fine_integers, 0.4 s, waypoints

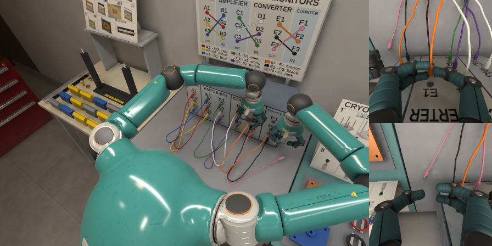R 512 -250 122, 12 1 -99, 0 100 1, 19, tips 0 -18 129, 12 17 131, -12 17 131. L 523 -99 154, 12 -1 -99, 7 100 0, 3, tips 0 12 129, 12 -8 130, -12 -10 130. Base. Camera -115 -275 868, 52 43 -74, 55 -83 -10
51237,-25002,12240,20,30225,182,1851,0,-1847,12950,1152,1729,13064,-1151,1699,13073,52268,-9940,15427,1073,30235,-59,342,0,1152,12916,1151,-816,12965,-1151,-984,13049,0,0,0

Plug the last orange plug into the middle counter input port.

51166,-25330,12092,10,30239,147,1853,0,-1880,12977,1152,1766,13077,-1152,1669,13064,52321,-10247,14896,1080,30194,-116,0,0,-110,12054,1152,195,12411,-1152,150,12439,1,13,0
